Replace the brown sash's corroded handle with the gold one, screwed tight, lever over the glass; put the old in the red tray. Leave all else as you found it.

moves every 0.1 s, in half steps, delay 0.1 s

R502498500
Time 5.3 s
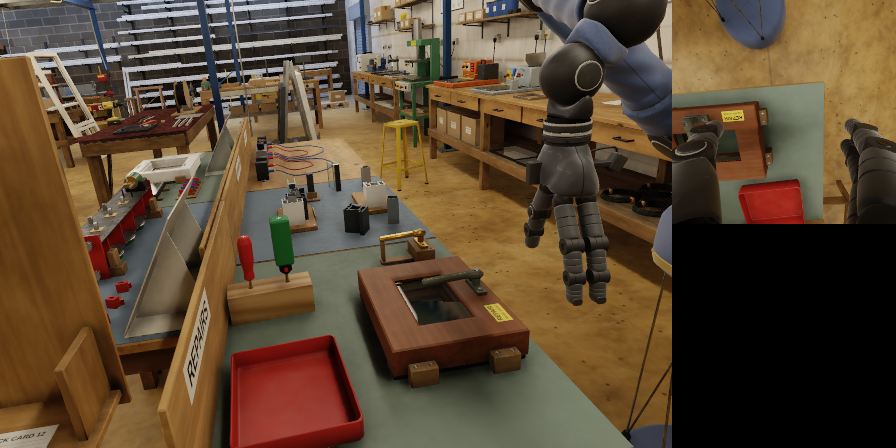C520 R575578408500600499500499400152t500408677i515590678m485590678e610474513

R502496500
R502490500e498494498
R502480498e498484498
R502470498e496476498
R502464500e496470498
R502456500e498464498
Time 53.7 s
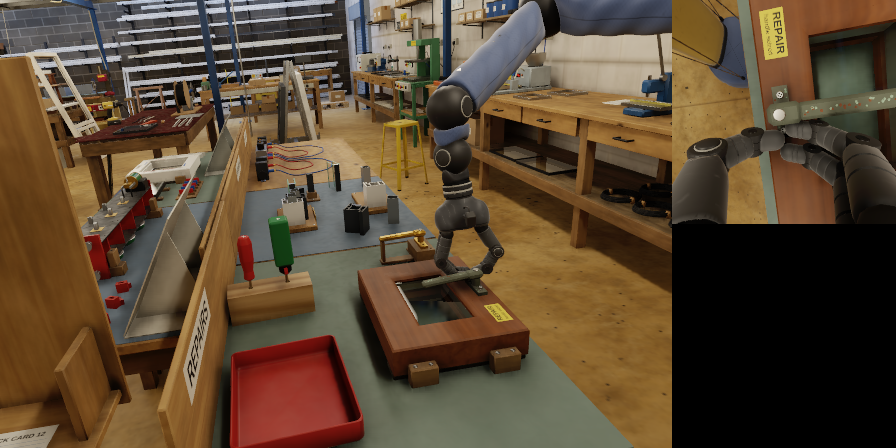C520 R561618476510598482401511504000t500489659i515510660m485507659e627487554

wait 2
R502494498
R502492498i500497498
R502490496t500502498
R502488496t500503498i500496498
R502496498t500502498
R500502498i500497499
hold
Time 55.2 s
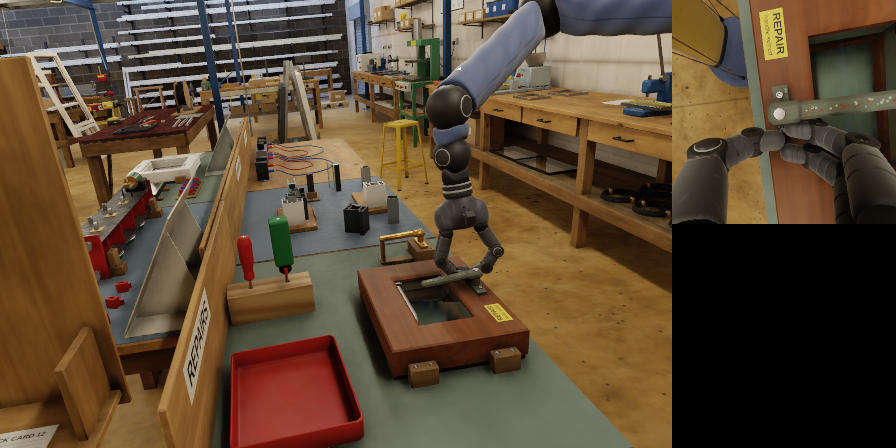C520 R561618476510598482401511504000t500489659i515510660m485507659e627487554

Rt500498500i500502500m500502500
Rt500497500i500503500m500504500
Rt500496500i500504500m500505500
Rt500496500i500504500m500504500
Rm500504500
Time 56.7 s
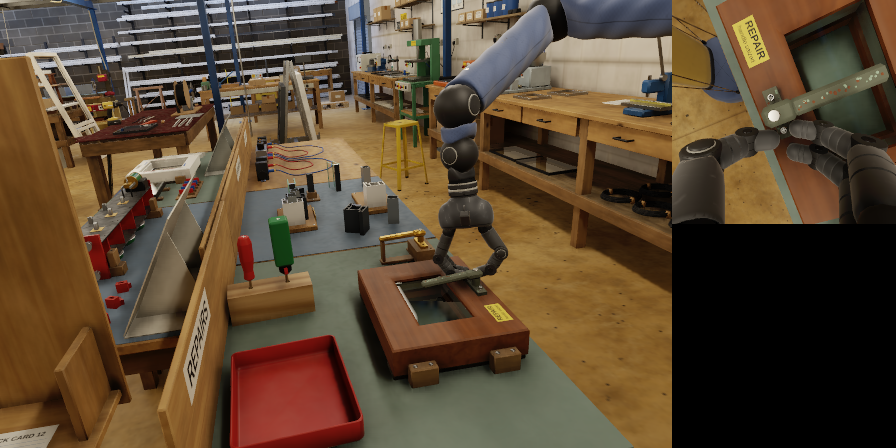C520 R562618476503598479407511535009t500483659i515515660m485514660e634490557

hold
R500496498
hold
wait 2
Rt500505500i500495500m500495500
hold
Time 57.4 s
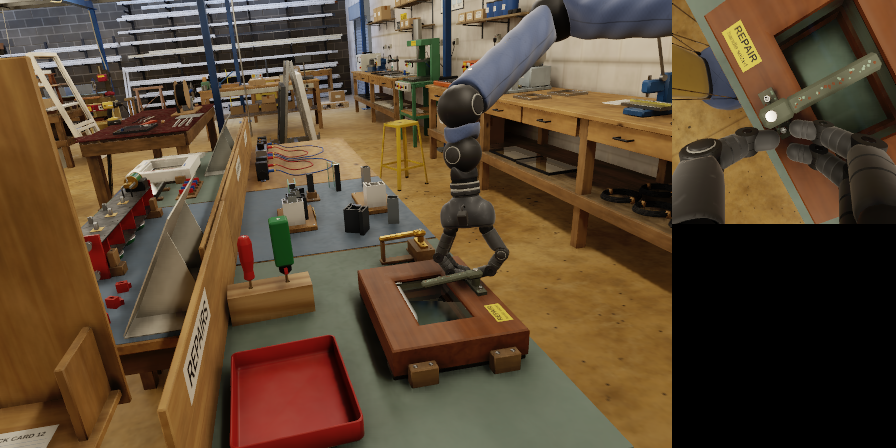C520 R562618476502598479409511540008t500484659i515515660m485514660e635490557

Rt500505500i500495500m500495500
Rt500504500i500495500m500495500
Rt500500499i500499499m500500499
Rt500502498i500497498m500499499
hold
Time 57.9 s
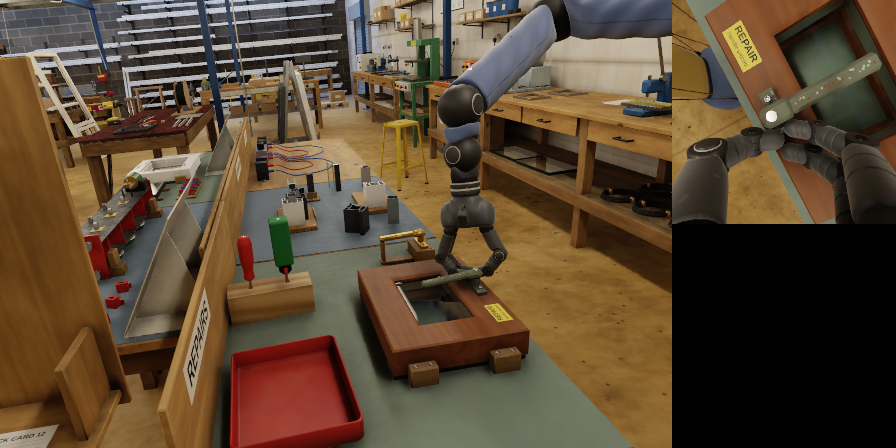C520 R562618476502598479409511540000t500488659i515510660m485508659e635490557

Rt500503499m500498500
hold
hold
Ri500497499
hold
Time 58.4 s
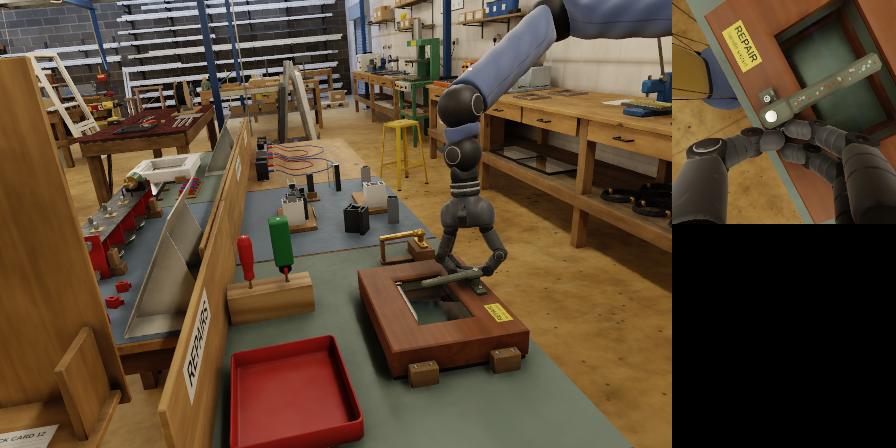C520 R562618476502598479409511540000t500489659i515510660m485507659e635490557

hold
R500498498500486500500
R500498498500474500500
R498496498502468500500
R498496498502468500500
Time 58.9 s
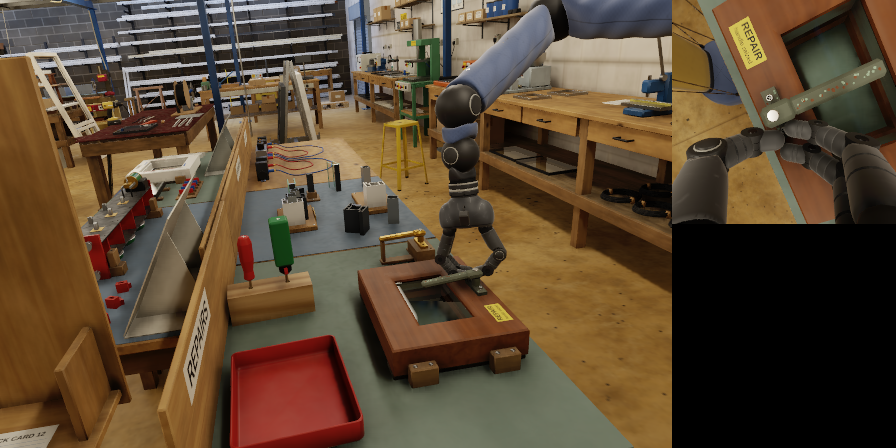C520 R561618476505598479404511528000t500489659i515510660m485506659e632489556

R498498496500468500500e478490493
R500498496500470500500
R500496498500482500500
hold
Rt500503498i500496498
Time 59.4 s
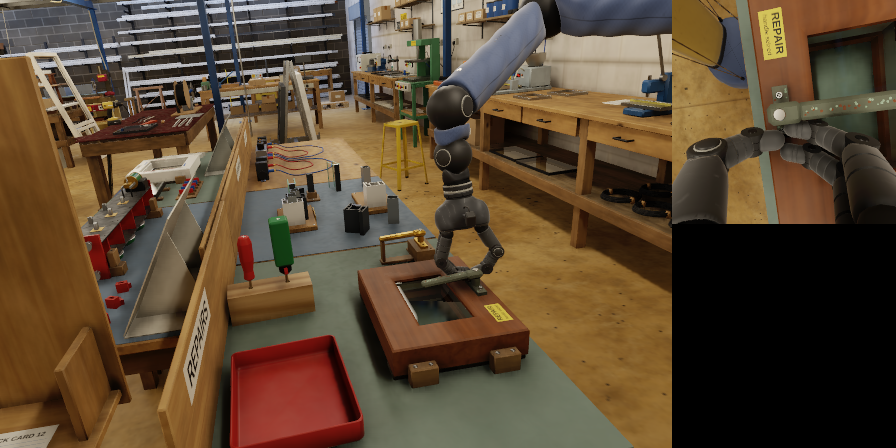C520 R561618476509598481401510504000t500489659i515510660m485506659e628487555

Rt500502499i500497498
hold
hold
hold
R502494496
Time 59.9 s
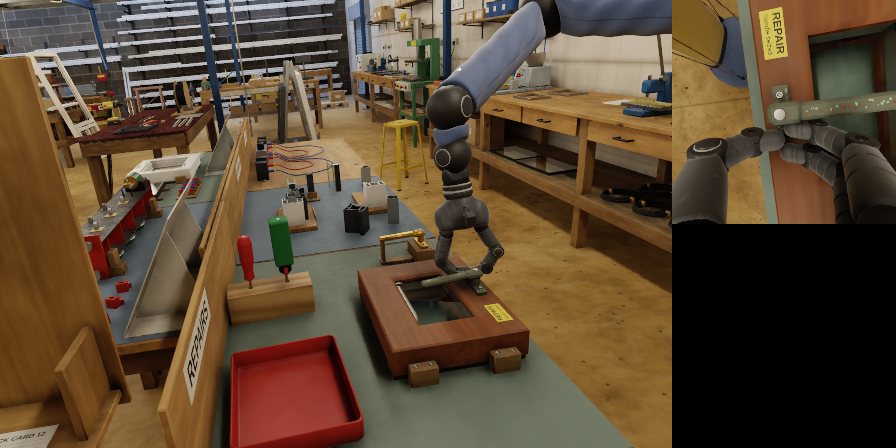C520 R561618476510598481401511504000t500489659i515510660m485506659e628487554

R502492496
R502490498
R502490498500508500500
R504492498500520500500
R504494498500528500500
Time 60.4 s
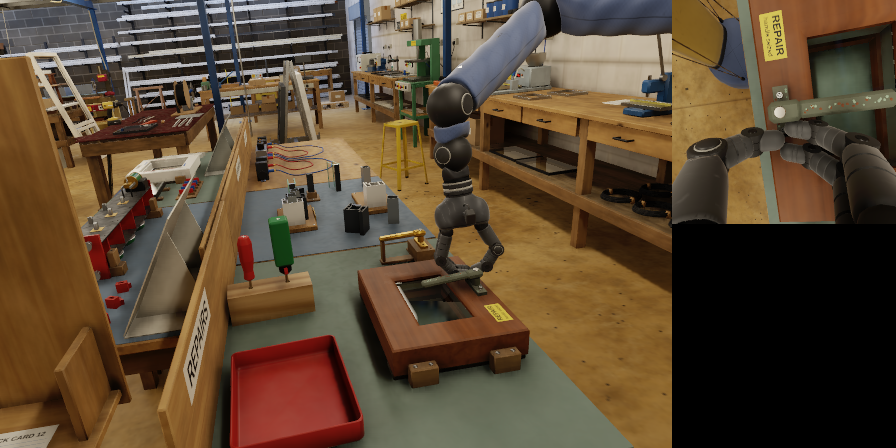C520 R561617476509598481401511509000t500489659i515510660m485506659e630487555

R504494498500532500500
R504494498500532500500i500496498e526506509
R504494496502532502500
R504494496502524502500t500503498
R502496498500510500500
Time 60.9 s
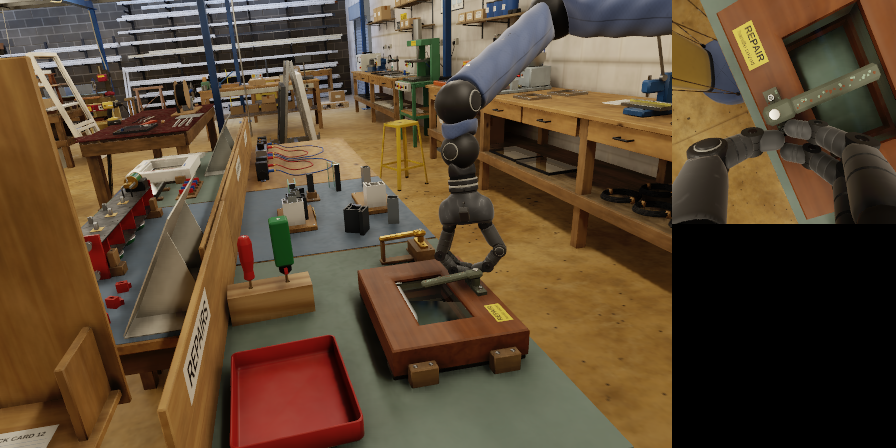C520 R562616476502598480408510538000t500489659i515510660m485506659e635489557

hold
R502496498500500500500
R502496498t500502499
hold
hold
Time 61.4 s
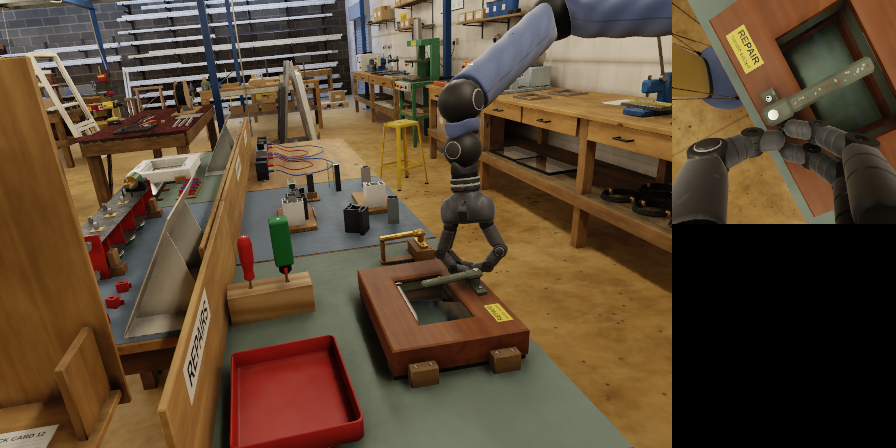C520 R562616476502598479409510540000t500489659i515510660m485506659e636489558

R502484498
R500466500
R500446506e522480505
R500434514e526472505
R495438536
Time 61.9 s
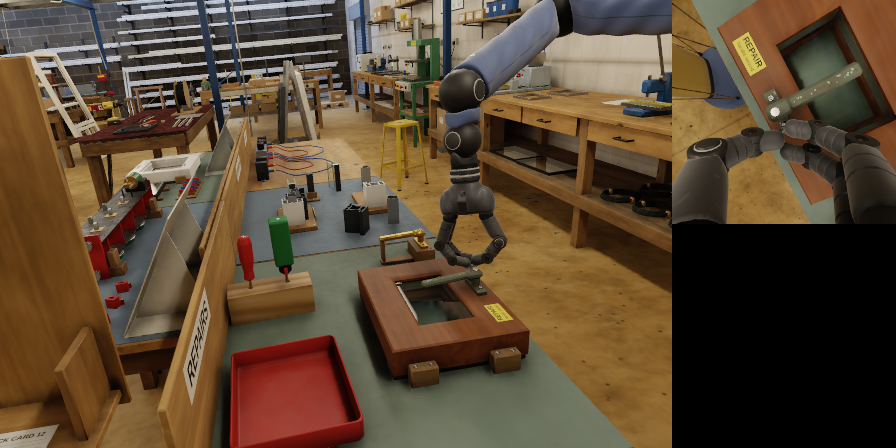C520 R562608477502598479409510540000t500489659i515510660m485506659e640485558

R488452560
R482480586
R479500605e532504507
R477510609500498498500e522502505
R477510609e514504504
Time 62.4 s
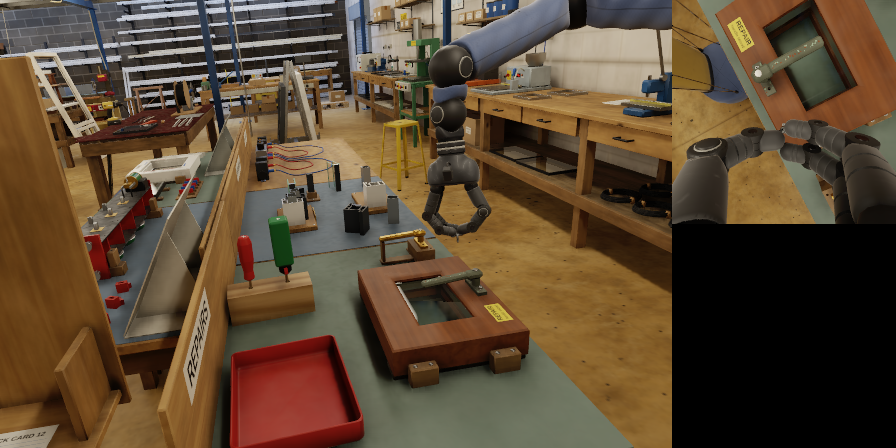C520 R557601500502598479409511539000t500489659i515510660m485506659e649484561

R477510609502498500500e508506502
R477510609e500504500
R477510609504498502500e496506500
R477508609e484502496
R477510611e478498495
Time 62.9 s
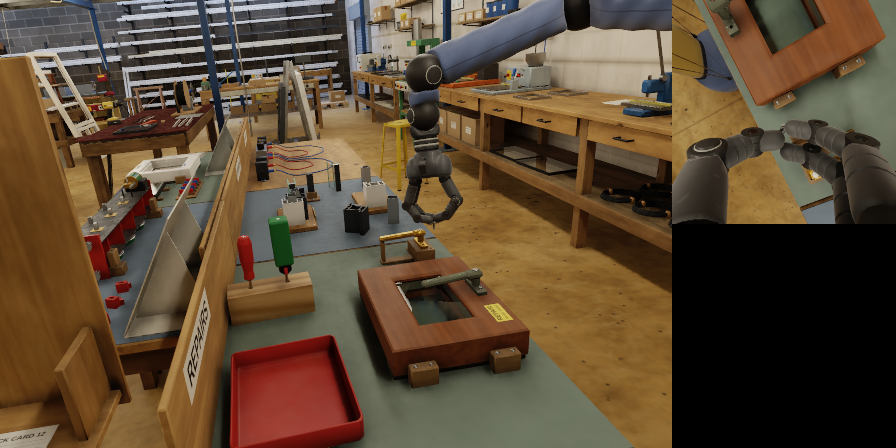C520 R550604531503598478408511538000t500489659i515510660m485506659e650484561

R479512607502498500500
R482520586
R488530564
R495534532
R500530508
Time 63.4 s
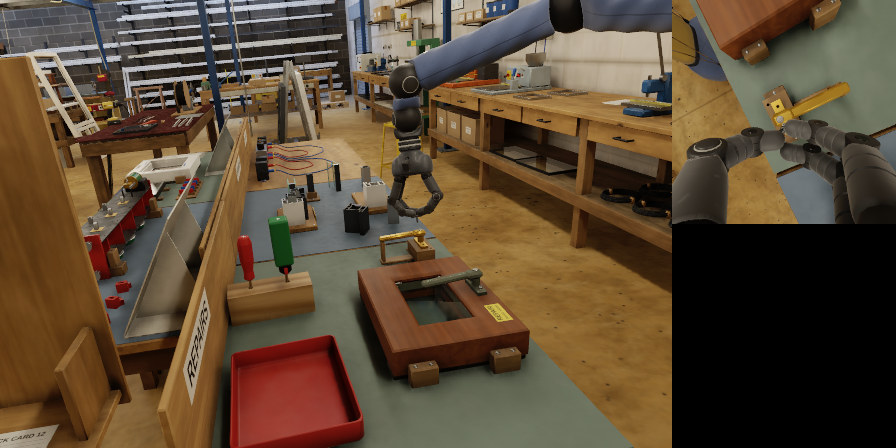C520 R545611555504598478408512537000t500489659i515510660m485506659e643486559

R502516498
hold
R502496496
hold
hold
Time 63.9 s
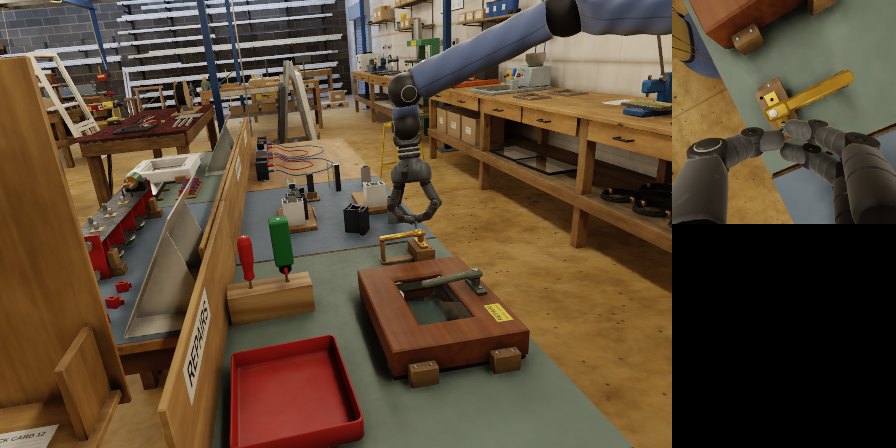C520 R545614555503598479408511537000t500489659i515510660m485506659e643487560

R506512502502502500500
R508524504
R508526502
R504520498e488504498
R504508496500502500500e490500498
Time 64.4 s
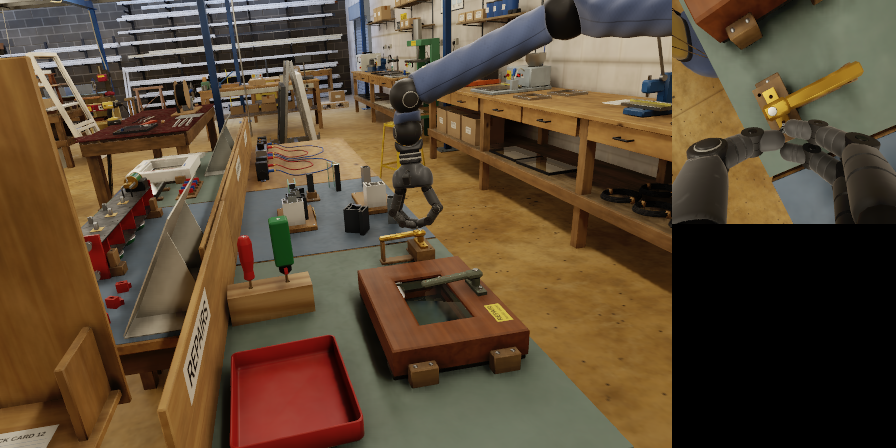C520 R546620556503598480408511538000t500489659i515510660m485506659e643489559

R502498496e492504498
hold
hold
hold
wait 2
R500498498
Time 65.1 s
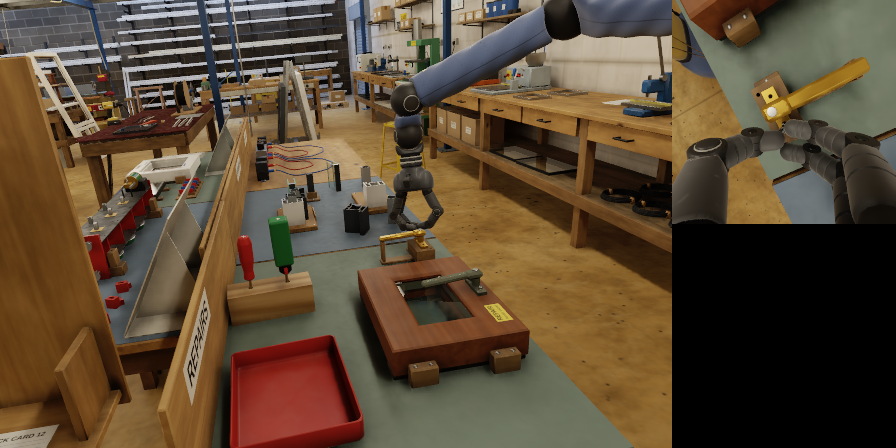C520 R546621556503598480408511538000t500489659i515510660m485506659e643489559

R502500498
R502502498
R502502496
R502502496e496520500
R502504496e498522502
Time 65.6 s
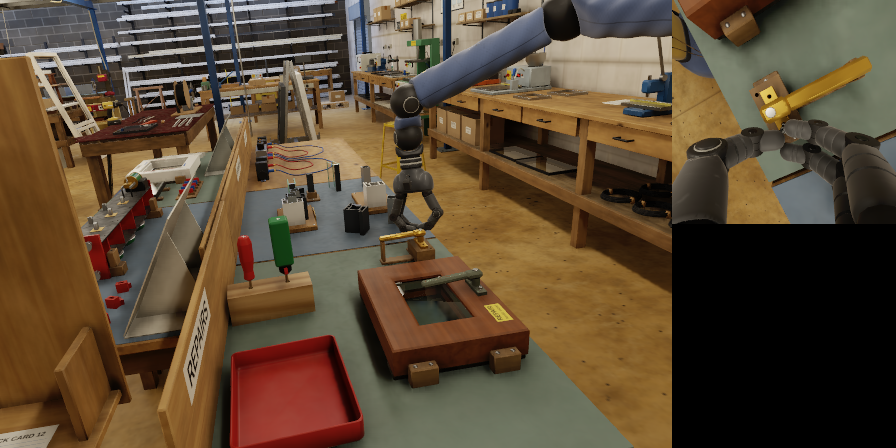C520 R546622556503598480408511538000t500489659i515510660m485506659e643491560

R502506496e494516500
R502504496e492512498
R502502496
hold
hold
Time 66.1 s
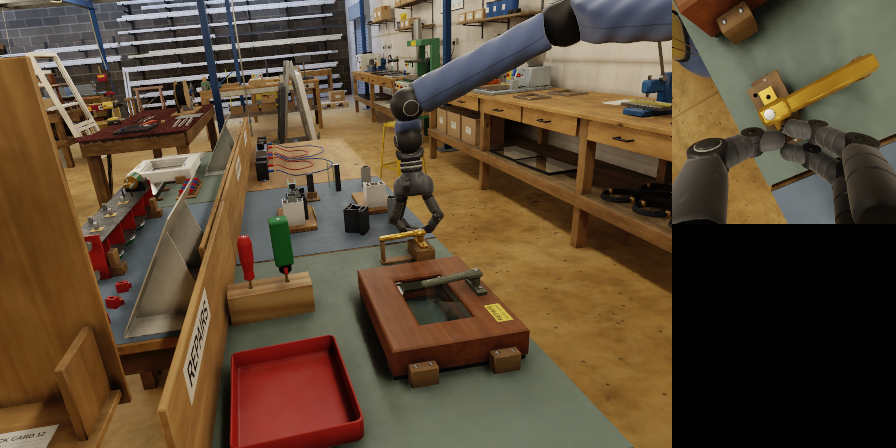C520 R546624556503598480408511538000t500489659i515510660m485506659e643493560

hold
R502496498t500501500i500499500
Rt500499500i500501500m500501500
Rt500498500i500502500m500503500
Rt500496500i500504500m500504500
Rt500495500i500505500m500505500
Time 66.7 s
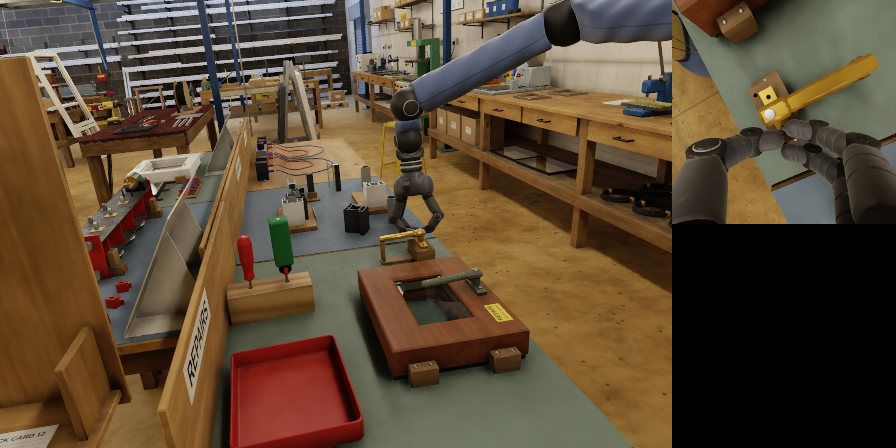C520 R546624556503598480408511538001t500487659i515512660m485509659e643493560

Rt500495500i500505500m500507501
Rm500506501
hold
Rm500502500
hold
R502496500
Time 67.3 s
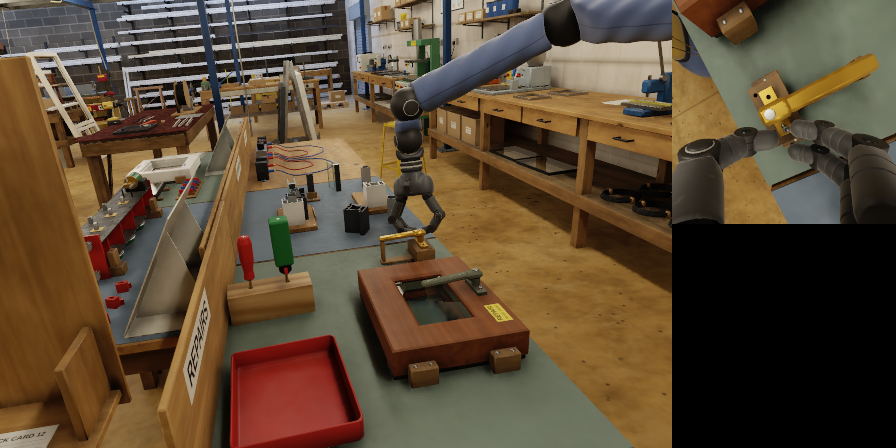C520 R546624556503598480408511538012t500482659i515516661m485516660e643493560

hold
hold
R500496498
hold
R502496498
hold
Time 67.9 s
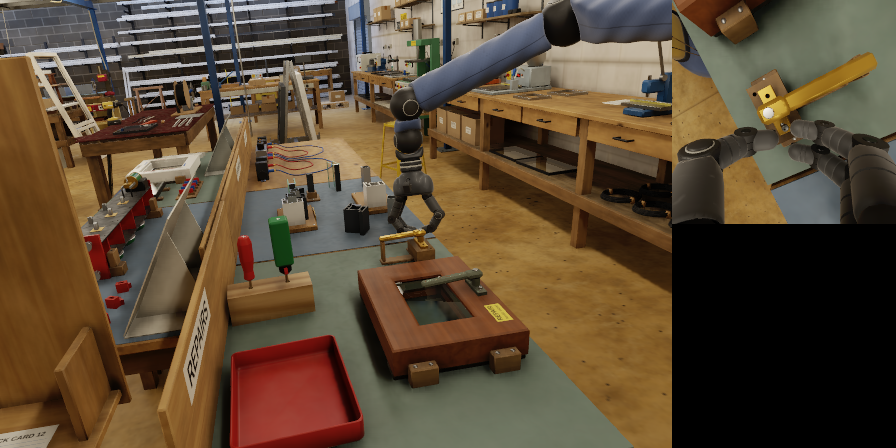C520 R546624556503598480408511538012t500482659i515516661m485516660e643493560

hold
R500484500t500501500i500499500
R500468504t500503499i500498499m500499500
R500450506t500502500m500498500
R500438502502496500500t500502499
R505434476504488502500t500500501
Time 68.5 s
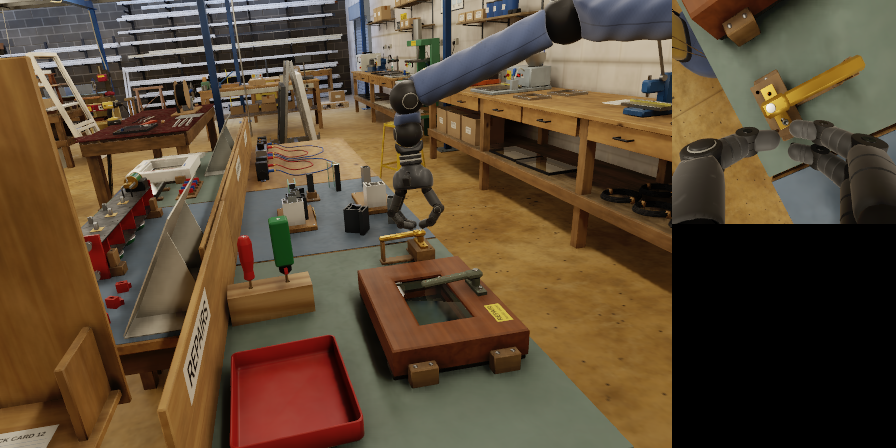C520 R546616558503598480408510538008t500484658i515515660m485515660e645490560

R513444442506480504500t500499500e520476503
R518462412510472506500t500499500
R519478391512468506500
R521486385512466506500
R521488385510466504500e486492496
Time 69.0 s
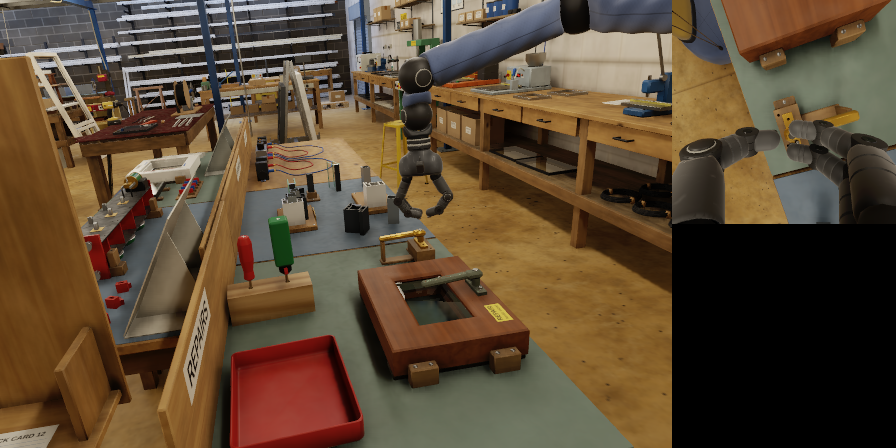C520 R550606537501599490401503516008t500484658i515515660m485514660e651486561

R521488385510464504500e478488495
R521488385512464504500e466488491
R523490385512466502500e454488487
R521488385510466500500e446486485
R521488385510466500500e429484476
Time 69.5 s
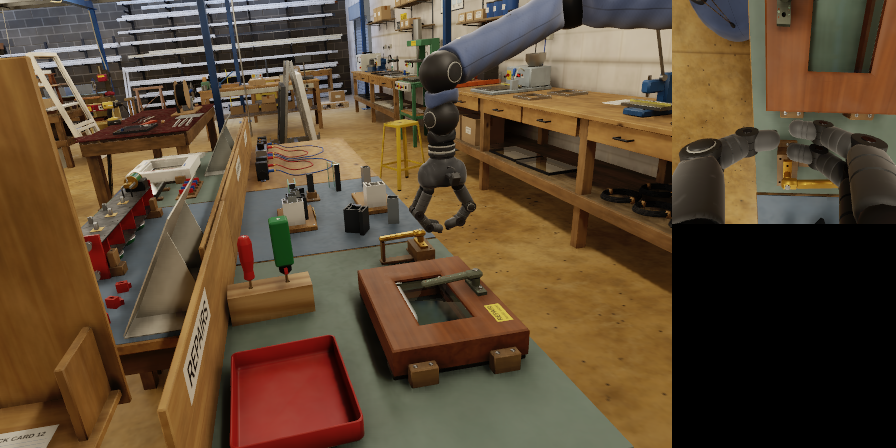C520 R555603506499600502401500483008t500484658i515515660m485514660e640482558

R521488387512466500500
R521488387512466498500
R521488385512466496500e395478453
R521488385512466496500e387474443
R519490391512468496500e384476433
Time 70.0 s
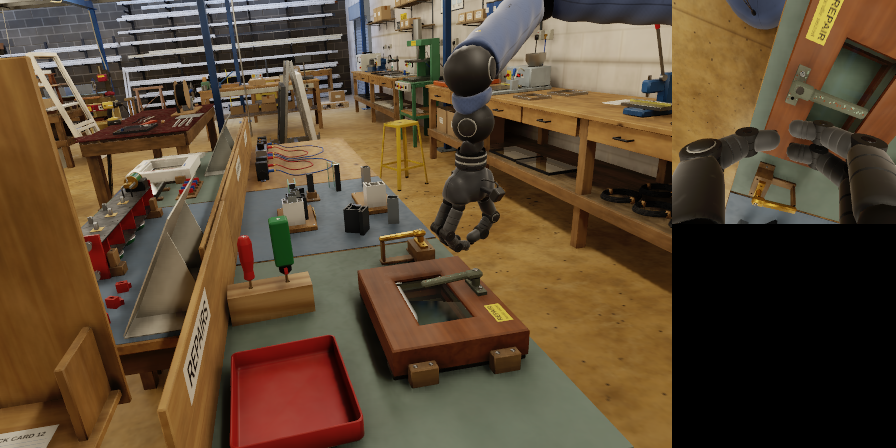C520 R561601476498599514412505452008t500484658i515515660m485514660e611475545

R516508412510472496500e392470427
R512528440508480496500e414480436
R507532472504490498500e457504469
R504530494
R504516502
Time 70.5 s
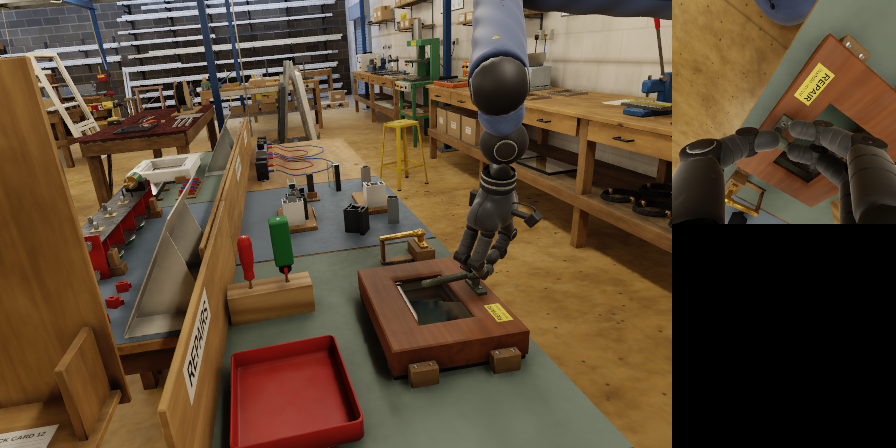C520 R564606459497598522423512437008t500484658i515515660m485514660e591472531

R502502500
hold
R500496494500498500500
hold
hold
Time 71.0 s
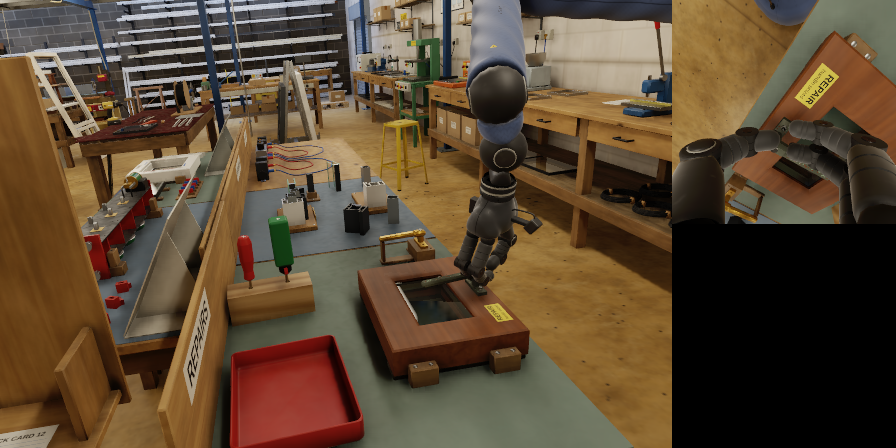C520 R564608459497598521424511436008t500484658i515515660m485514660e591473531

hold
hold
hold
R502510500
R500526504500502500500
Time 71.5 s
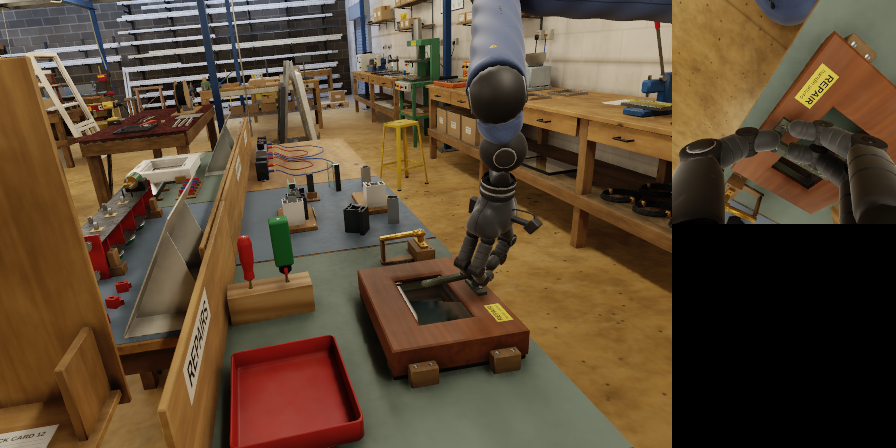C520 R564608459497598521424511436008t500484658i515515660m485514660e591473531

R500534506
R500534506
R500528506
R502522504e504516506
R502514500500500502500
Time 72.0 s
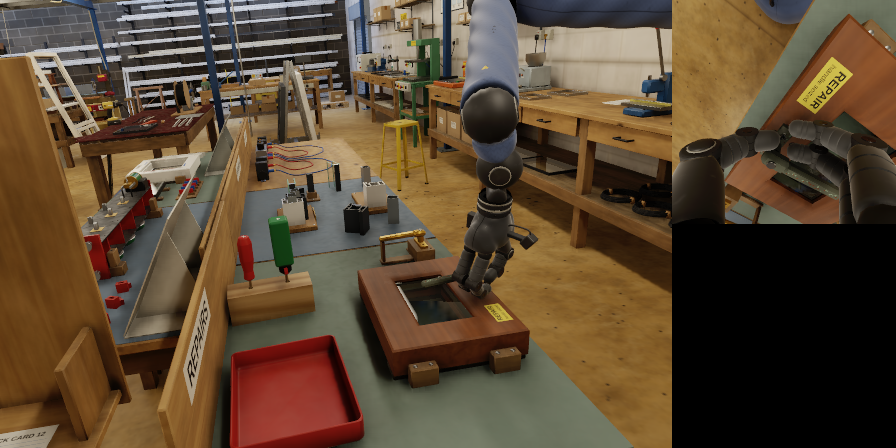C520 R564618462498598521423511437008t500484658i515515660m485514660e591480532

R502508498
hold
hold
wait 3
Rt500505500i500496500m500496500
R500494496
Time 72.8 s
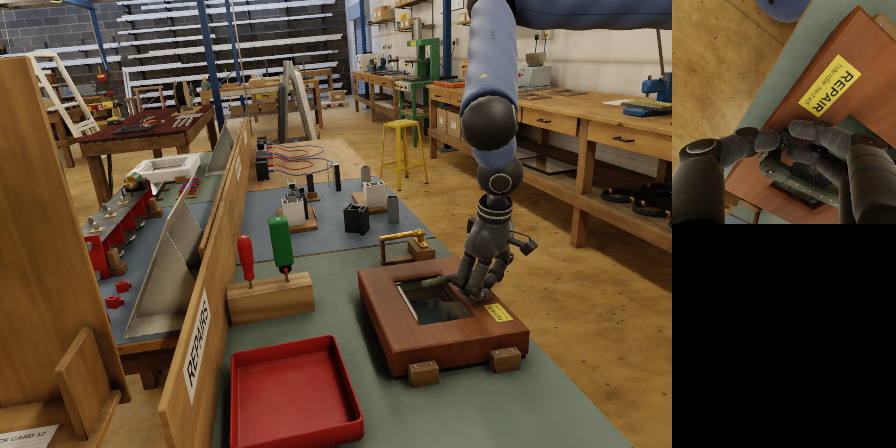C520 R564619462497598521423511437008t500484658i515515660m485514660e591481533

Ri500496500m500496500
R500496496t500499500i500495500m500495500
Rt500498500
Rt500501499i500500499m500500499
Rt500504498i500501499m500501499
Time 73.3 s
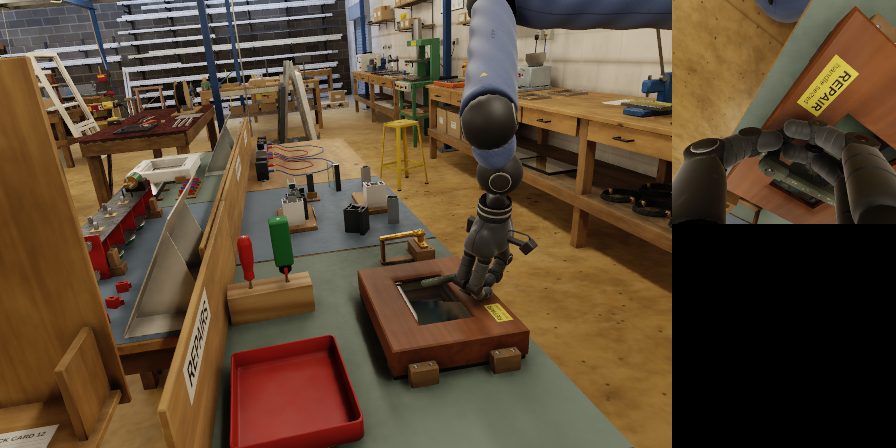C520 R563619461497598521423511437000t500486659i515508660m485508660e590480532

Rt500503499i500502500
R502496498t500503499i500500501m500499500
R500492498
R500490498t500502499i500499500
R500488498m500498499
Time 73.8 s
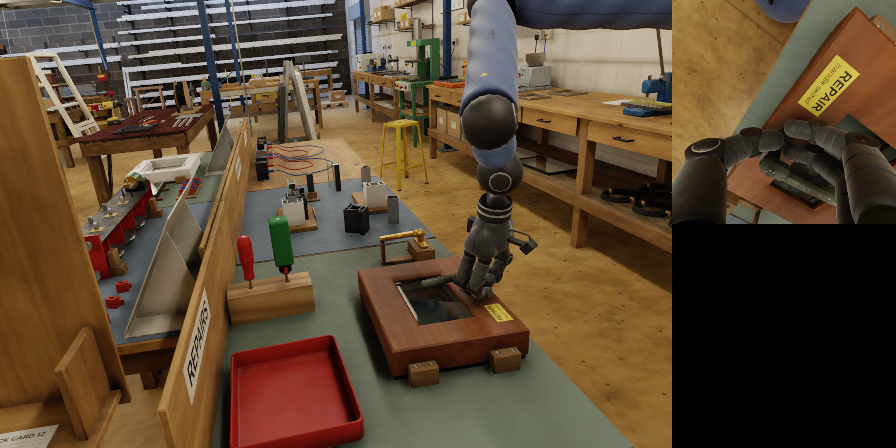C520 R564618462497598520423511437000t500488659i515509660m485510660e591480533

R502498498t500503498i500499499
hold
Rm500497499
Ri500499500
hold
